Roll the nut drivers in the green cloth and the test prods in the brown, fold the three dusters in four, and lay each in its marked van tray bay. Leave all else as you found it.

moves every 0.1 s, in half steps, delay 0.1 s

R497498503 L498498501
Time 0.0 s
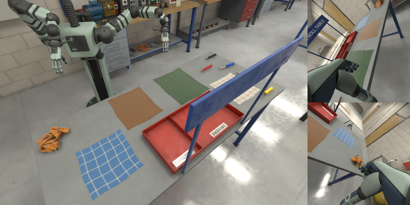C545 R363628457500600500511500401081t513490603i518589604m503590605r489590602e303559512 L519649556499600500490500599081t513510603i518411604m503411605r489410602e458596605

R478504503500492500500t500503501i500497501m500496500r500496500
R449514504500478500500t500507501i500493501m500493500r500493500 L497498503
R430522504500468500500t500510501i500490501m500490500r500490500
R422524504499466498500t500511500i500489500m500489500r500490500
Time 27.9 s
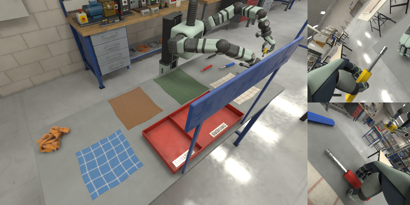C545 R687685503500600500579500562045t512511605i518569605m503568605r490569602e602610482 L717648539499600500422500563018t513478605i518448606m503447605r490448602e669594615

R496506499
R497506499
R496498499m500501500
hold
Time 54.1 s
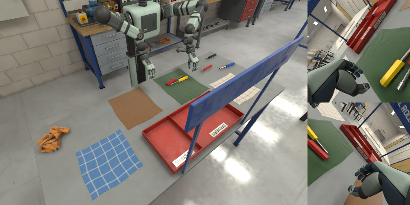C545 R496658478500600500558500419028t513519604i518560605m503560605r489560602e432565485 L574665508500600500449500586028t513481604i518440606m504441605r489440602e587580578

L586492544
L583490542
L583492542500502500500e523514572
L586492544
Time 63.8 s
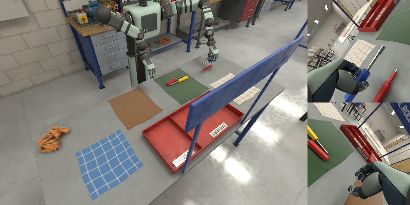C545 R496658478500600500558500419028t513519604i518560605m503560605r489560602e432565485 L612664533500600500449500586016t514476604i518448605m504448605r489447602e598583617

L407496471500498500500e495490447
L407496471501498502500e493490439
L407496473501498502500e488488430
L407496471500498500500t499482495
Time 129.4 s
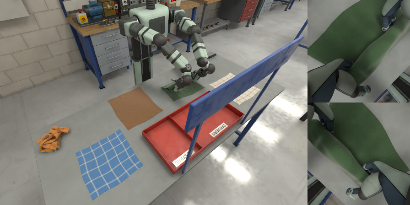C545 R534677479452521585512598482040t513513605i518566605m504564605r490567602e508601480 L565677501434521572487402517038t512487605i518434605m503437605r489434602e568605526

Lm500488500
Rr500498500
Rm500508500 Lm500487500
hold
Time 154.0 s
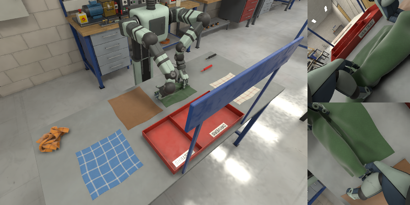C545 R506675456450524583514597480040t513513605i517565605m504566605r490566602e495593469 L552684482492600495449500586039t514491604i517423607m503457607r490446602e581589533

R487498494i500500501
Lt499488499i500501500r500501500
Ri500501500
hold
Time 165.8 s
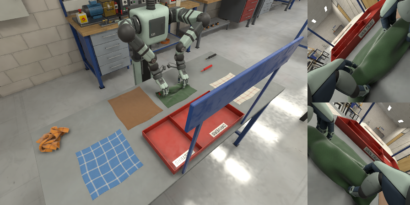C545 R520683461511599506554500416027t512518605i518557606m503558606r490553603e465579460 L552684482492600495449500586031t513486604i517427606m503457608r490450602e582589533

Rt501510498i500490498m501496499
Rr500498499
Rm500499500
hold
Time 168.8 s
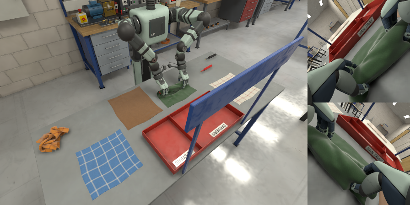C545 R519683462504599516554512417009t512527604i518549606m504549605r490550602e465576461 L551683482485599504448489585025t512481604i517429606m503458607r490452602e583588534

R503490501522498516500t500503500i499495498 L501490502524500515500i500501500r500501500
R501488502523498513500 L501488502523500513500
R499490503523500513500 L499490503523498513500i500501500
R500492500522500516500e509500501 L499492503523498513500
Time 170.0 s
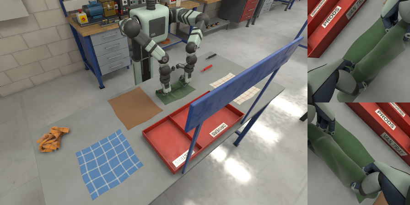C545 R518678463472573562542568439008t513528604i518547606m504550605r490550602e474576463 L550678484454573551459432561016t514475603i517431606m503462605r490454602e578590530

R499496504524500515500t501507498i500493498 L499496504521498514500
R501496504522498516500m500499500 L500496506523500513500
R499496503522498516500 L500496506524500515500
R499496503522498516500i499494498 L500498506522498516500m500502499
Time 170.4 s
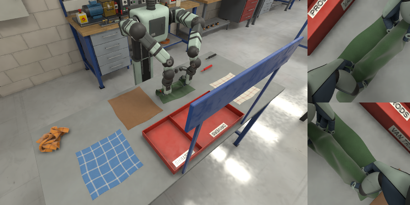C545 R518677463463557573533582453005t513530603i518546606m504549605r490550602e482580464 L550677484446557562468418548015t514474603i517431606m503463605r490454602e569594526

R499498504522498516500 L500498506522498516500
R499498504522500516500 L497498505522498516500r500501500
R499498504522500516500 L496496506522498516500
R499498504521498514500 L496496508522498516500
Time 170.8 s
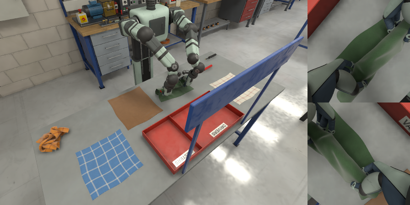C545 R518677464458542581524591466005t513530603i518546606m504549605r490550602e489585466 L549677484439542567476409535014t514474603i517431606m503463605r490454602e560600522

R500498506518498511500 L499496509518500511500
Rt500505499
L499498509503500501500
Lt499499500
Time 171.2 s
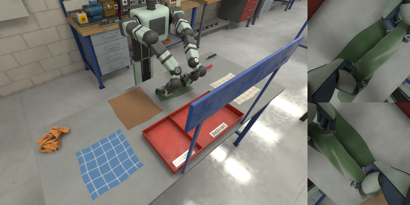C545 R518677464454530584518595476005t513530603i518546606m504549605r490550602e495591470 L549676485437531571482405525014t514473603i517431606m503463605r490455602e556608522

Li500501499
Rm500499500
Lt500498500i500501500
L501496508r500501500
Rt500506499 L501496508
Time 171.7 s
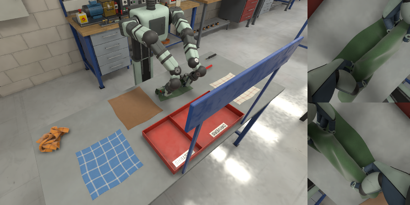C545 R518677464455530584518595475005t513530603i518546606m504549605r490550602e495591469 L549676485437530571482405525012t513473603i517432605m503463605r490455602e556607522

Li500501500
Ri499493498
hold
Rt500507498m500499500
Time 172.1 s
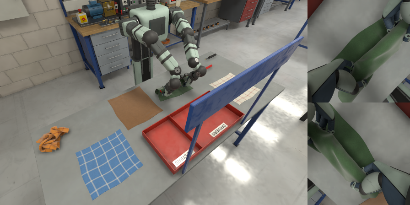C545 R518677464454530584518595475005t513530604i518546606m504548605r490550602e495591469 L549676485437530571482405525012t514472603i517433605m503463605r490455602e556607522

hold
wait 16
R501498502498498501500 L499498503
R504498501498494501500t500502499i500497499m500503500r500503501 L501500502500502500500t499502501m500495501r500496501
Rt500492500i501509500m499511500r500509501 Lt499509502i500501500m500485502r500489501
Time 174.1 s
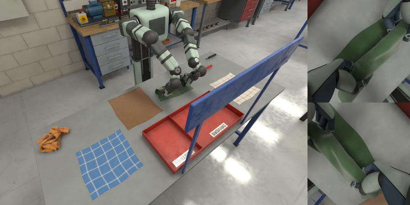C545 R518677464454531583518595475005t513530604i517547606m504548605r490550602e496591470 L549676485437530571482405525012t514472603i517433605m503463605r490456602e556608522

Rt500485501i500515500m499516501r500511500 Lt499514501m500477501r500480500
Rt500484501i500519499m500514500r500513500 Lt500513501i500502500m501477500
Ri500516498 L497498505t500508500m501483498
Ri500511498 Lm500491499r500495500
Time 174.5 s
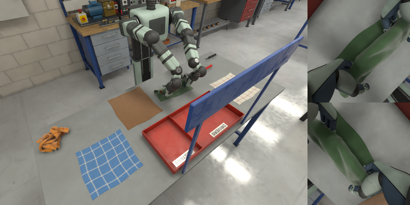C545 R518677464452531582518595475030t513518605i518560606m503562606r490561602e497591470 L550677485437530572482405525033t513483604i517433605m503442606r490439602e556608522

R499496503 Lm500497500
Li501501500
Ri500499500 Lm500501500
Ri500498501 Li501502500
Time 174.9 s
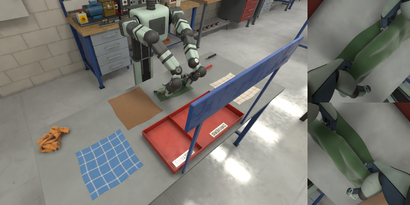C545 R518676464452531582518595475043t512513605i518571604m504565605r490566602e497591470 L549677485437530572482405525041t513487604i518434605m504434605r490434602e556609522

Ri500497501
Ri500496501
Ri500496501
Ri500496500 Li499501499
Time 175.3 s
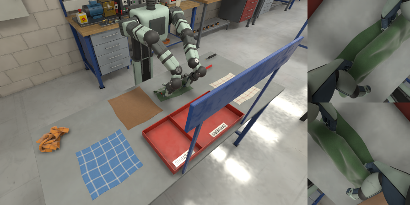C545 R518676464452531582518595475041t513513605i518568605m504565605r490566602e497591470 L549677485437530572482405525040t513487604i518435606m504434605r490434602e556609522

hold
R497498505i500497500
hold
R499498504
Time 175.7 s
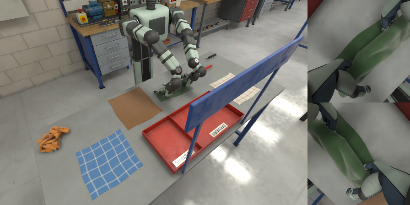C545 R518676464452531582518595475040t513513605i518566605m504565605r490566602e497591470 L549677485437530572482405525040t513487604i517435605m504434605r490434602e556609522

Li500500501
hold
hold
R493498498 L508498510
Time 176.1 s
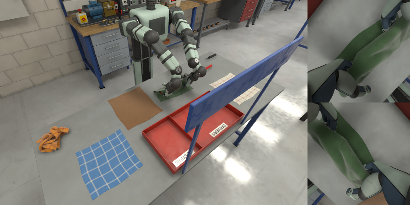C545 R518676464452531582518595475040t513513605i518565605m504565605r490566602e497591470 L549677485437530572482405525040t513487604i517434605m504434605r490434602e556609522

R485498492498500501500 L516498516e520486502
R480498490i500501500 L519496519
R478498490 L519496519497500499500
R478498490 L519498519
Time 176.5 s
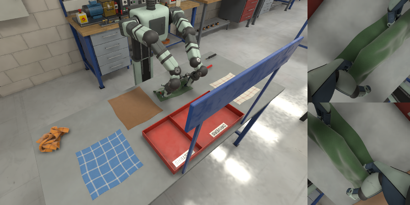C545 R516676462452531582518595475040t513513605i518565605m504565605r490566602e495591470 L552677486437530572483405525040t513487604i517434606m504434605r490434602e559605522

R479498488 L519498519
R479498488 L519498519
R480498490i500499500 L520498517
R480498490 L521498519
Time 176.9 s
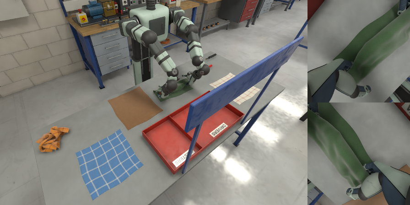C545 R511676459452531582518595475040t513513605i518566605m504565605r490566602e493591468 L556677490438531572482405526040t513487604i517435606m504434605r490434602e563602523

R480498490 L519498519
R480498490 L519498519
R480498490 L519498519
R479498488 L518498517
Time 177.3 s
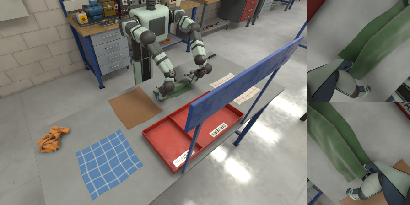C545 R507677455452531582518595475040t513513605i518566605m504565605r490566602e491590467 L561677493438531572482405526040t513487604i517435606m504434605r490434602e567600525

R480498490 L518498517
R480498490 L521498519i500499500
R480498490 L519498519
R485498494501500502500 L511498513500502500500
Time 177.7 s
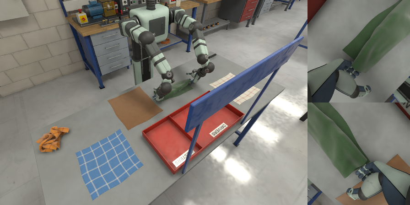C545 R503676452452531582518595474040t513513605i518565605m504565605r490566602e490591466 L565677496438531572482405526040t513487604i517435606m504434605r490434602e570599526

L504498507
hold
hold
hold
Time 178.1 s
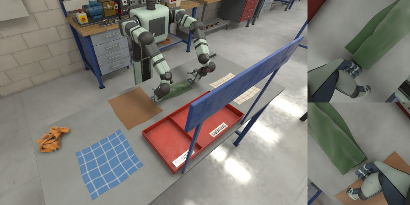C545 R501676451452530582517595475040t513513605i518565605m504565605r490566602e490591466 L567676497438531572482405526040t513487604i517434606m504434605r490434602e571598526

hold
R499490498489496493500t500501500i500499500r500499500 L504490505489498493500
R498480494481492487500t500505500i500495500m500496500r500495500 L506480504481498487500
R498472494480492483500t500508500m500492500 L508474506479498486500
R497474497480492483500t500505500i500495500m500496500r500495500 L506474506481500485500
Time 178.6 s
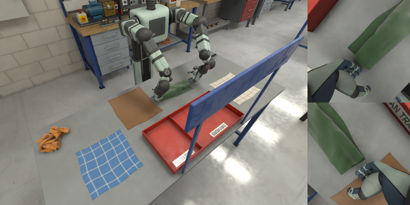C545 R501674450451541577524591468035t513515605i518563605m504563605r490563602e487585465 L568674497440541569476409534040t513487604i517434606m504434605r490434602e575592529

R498476492480492483500t500505500i500494500m500496500r500494500 L506474504480500483500
R499478492480492483500t500504500m500496500 L505476503478500484500
R500482494479488481500t500504499i500498499m500499500e461466498 L503482501479498486500
R503488495479482480500t500501500i500499500e463474497 L498486501481498487500
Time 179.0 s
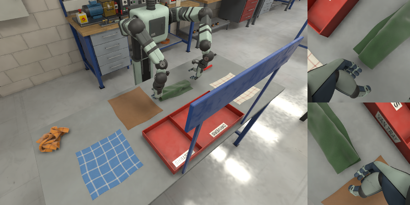C545 R501670447453560565541580455022t513522605i518556605m504557605r490557602e476572465 L570670497446560559465420549040t513487604i517434606m504434605r490434602e585580538

R502492493481478481500t500501500i500499500m499500500 L496488499481500487500
R502492493481478481500t500504499i500496500m500498500 L493488498481500487500
R503492495481480481500t500501500i500499500m500499500 L493488498481500487500
R503492495481480481500t500502500i500499500 L494488502481500487500
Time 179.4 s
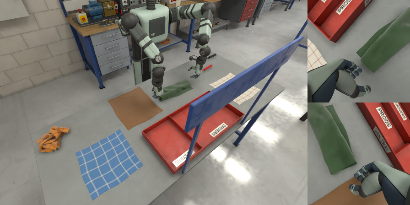C545 R502669445454574549557567453019t513524604i518554605m503557605r490556602e470568465 L569668496452571551458430558040t513487604i517434606m504434605r490434602e588576542

R503492495481480481500t500499500i500502500m500499500 L494488500481500487500
R502492493481478481500t500499500 L496490499481500487500
R500492494483478480500 L496490499481500487500
R501494496483480480500 L494490500481500487500
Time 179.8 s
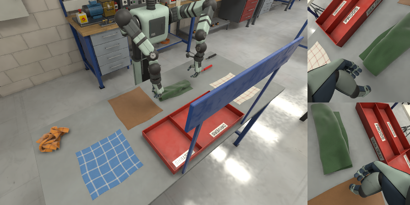C545 R502668442460587529575549456020t513523604i518555605m504556605r490556602e461563466 L568666495461583539451445568040t513487604i517434606m504434605r490434602e591571547

R501494496481480481500 L494490500481500487500
R501494496481478481500 L494490500483500487500
R503496495487478479500 L496492499486500488500
R501502497494478477500 L496496499487500492500
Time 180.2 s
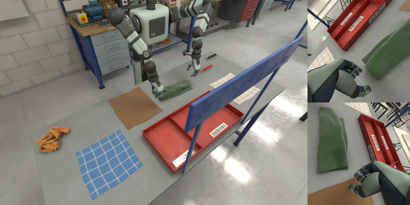C545 R503667440471595512588532464020t513523604i518556605m504556605r490556602e452562466 L567664494470591528447459574040t513487604i517434606m504434605r490434602e590568548

R502504499497478478500 L493498498489500493500
R502504499497478478500 L493496498489500493500
R502504499499478477500 L496496499489500493500
R500504500498478475500 L496496501489500493500
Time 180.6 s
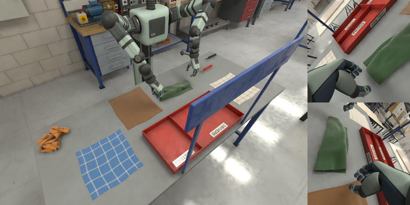C545 R504668439484598507596517477020t513523604i518556605m504556605r490556602e445565465 L566664493474594521445467577040t513487604i517434606m504434605r490434602e590567548

R502502499496478476500 L494498500489500493500
R502502499497478478500 L494498500489500493500
R501504497497478478500 L496498499489500493500
R502504499497478478500 L496496499489500491500
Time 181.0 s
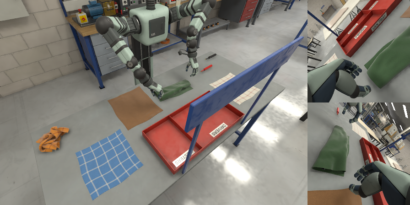C545 R505669438501600504600499494020t513523604i518556605m504556605r490556602e438571464 L565664492479597514443477579040t513487604i517434606m504434605r490434602e589566548

R502504499499478477500 L494496500489498493500
R504504499498478475500 L494498500489500493500
R504504499496478476500 L496498499489500493500
R504504499497478478500 L496498499489500493500e495506491
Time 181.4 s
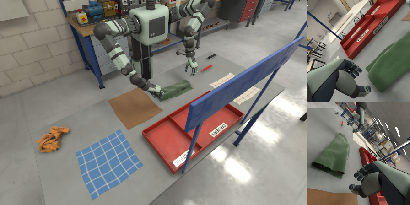C545 R506671437520598504597480513020t513523604i518556605m504556605r490556602e433580462 L564663491486599505442488581040t513487604i517434606m504434605r490434602e587565546

R504508499501482479500 L498498501491500492500
R503514501504484480500 L499500504492500494500
R503514501505486482500 L499498504492500496500
R503514501505486482500 L499498504494500496500
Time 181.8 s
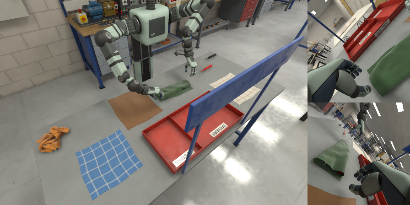C545 R507673437532594508591467523020t513523604i518556605m504556605r490556602e433587461 L564663490490599499442495581040t513487604i517434606m504434605r490434602e586566545

R504514501506484479500 L499500504494500496500
R503514501505486482500 L501500502494500496500
R501508502503492491500
L499498504
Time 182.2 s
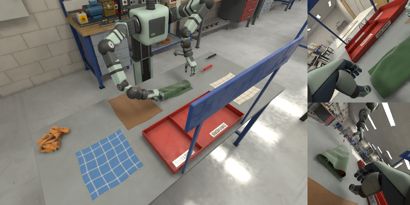C545 R508676437543589516583454531020t513523604i518556605m504556605r490556602e434598459 L564663490493600495442500581040t513487604i517434606m504434605r490434602e585566544

hold
hold
hold
hold
R501498502 L500500500
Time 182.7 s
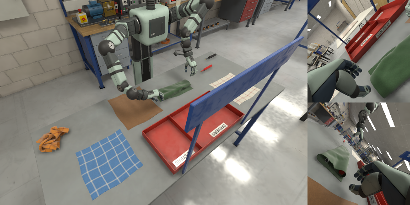C545 R508676437544589516583453531020t513523604i518556605m504556605r490556602e435600459 L564663490493600495442500581040t513487604i517434606m504434605r490434602e585566544

L500500500
hold
R501498504
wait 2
R506494506497498503500t500497500i500503500m500503500r500503500 L504500499499514498500t500496500i500504500m500503500r500504500
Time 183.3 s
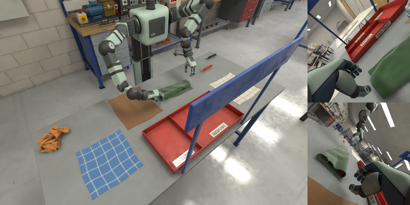C545 R508676437544589516583453531020t513523604i518556605m504556605r490556602e435600459 L564663490493600495442500581040t513487604i517434606m504434605r490434602e585566544

R510492511496496508500 L509502495499528496500t500495500i500506500m500505500r500505500
R513490515495496512500 L513502496499534496500r500505500
R513490515495496512500 L514502498499534496500t500496500i500504500m500505500r500504500
R512490511495496510500 L511502496499534498500t500498500m500501500
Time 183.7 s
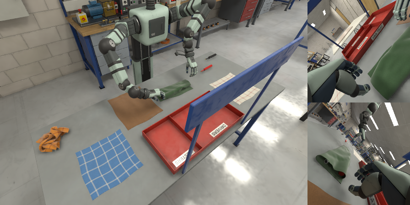C545 R510675438538591515585459535025t513520604i518558605m503558605r490559602e438594459 L566664489495600496459501591031t513483604i517440606m504439605r490439602e591567550

R509492510495496510500 L509502495501534497500t500493499i500505499m500501500
R510492511495496512500 L509502495501536496500t500499500i500501500m500501500r500501500e527516525
R511492513494496513500 L509502495501536496500t500498500i500502500e526518523
R511492513495496512500 L510502497499534496500t500502500i500498500
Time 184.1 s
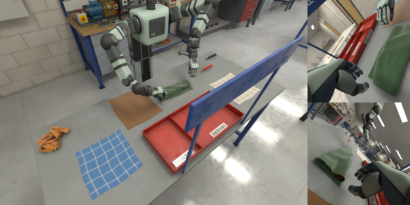C545 R512674440529595513587468538026t513520604i518559605m503559605r490559602e442588458 L568665487497600498485501599024t513479604i517443605m504441605r490441602e597570555

R513490513495496512500 L511502496499534496500t500501500
R513490513495496510500 L510502497501534496500
R510492511495496510500e515484501 L509504495501534496500
R511496513495496510500 L503504491499534498500
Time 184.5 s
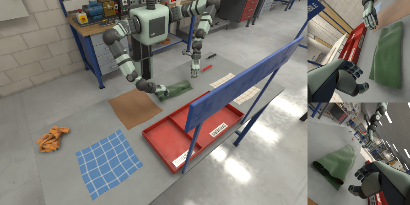C545 R515672442521597510588477542026t513520604i518559605m503559605r490559602e445583459 L570666486499600499510501599026t513480604i517441605m504441605r490441602e599572558

R513500515494496508500 L498506488500534500500
R514502517494494508500 L496506487500532500500
R514502517496494508500 L496506487500532500500
R516502516496494508500 L496506487500532500500
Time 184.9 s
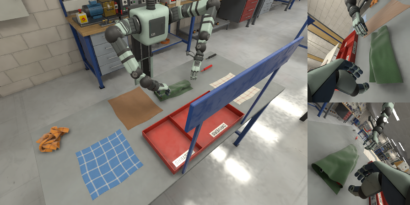C545 R517673445515599507587483546026t513520604i518559605m503559605r490559602e449580459 L570667483500600500532500595026t513480604i517441605m504441605r490441602e599573556

R516500516494494508500 L495506485500532500500
R516500516494494508500 L495506485500532500500
R514502517496494508500 L496506487498532501500
R514502517496494508500 L496506487498534501500
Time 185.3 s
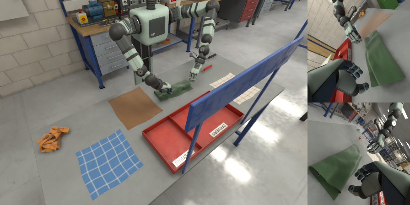C545 R520673447509600504586490550026t513520604i518559605m503559605r490559602e455578459 L569669479500600500554500584026t513480604i517441605m504441605r490441602e597576552

R516502518494494508500 L493508485500534500500
R516502518494494508500 L495506485499532498500
R513502515496494508500 L496506487500530500500
R508498510497496505500 L498502492500518500500
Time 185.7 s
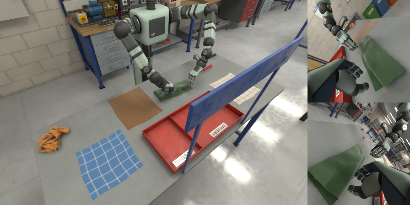C545 R523674451502600501584498555026t513520604i518559605m503559605r490559602e462575461 L568671475500600500576500565026t513480604i517441605m504441605r490441602e593580545

R502498506
hold
hold
R499500503
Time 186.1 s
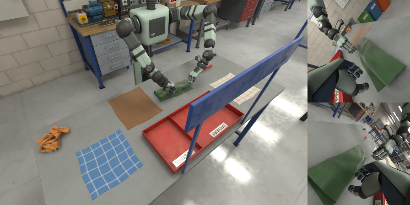C545 R524674452500600500583500556026t513520604i518559605m503559605r490559602e463575461 L568671474500600500579500561026t513480604i517441605m504441605r490441602e593580545

R501504502 L499500503
R500506500
R501508502
R499508503
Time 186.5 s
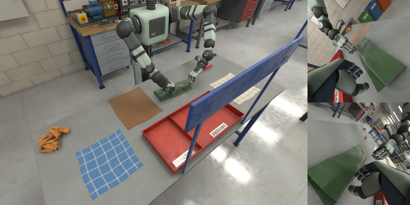C545 R524676451500600500583500555026t513520604i518559605m503559605r490559602e463576461 L568671474500600500579500562026t513480604i517441605m504441605r490441602e593580545

R499506503
R499506503
R499508503
R499508503
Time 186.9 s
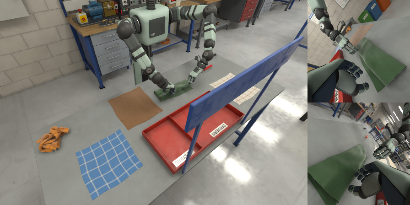C545 R524678451500600500583500555026t513520604i518559605m503559605r490559602e464577460 L567671474500600500579500562026t513480604i517441605m504441605r490441602e593580545

R499498503
hold
hold
hold
